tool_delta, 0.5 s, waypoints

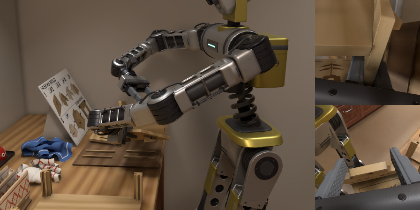R -36 374 1411, 55 42 -72, -73 -17 -66, 68. L -86 497 1380, 51 47 71, -9 86 -51, 11. Base. Camera 1388, 0 27 96, 100 0 0

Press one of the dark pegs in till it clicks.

R519492467500500500494 L500500500500500500489 B500500500
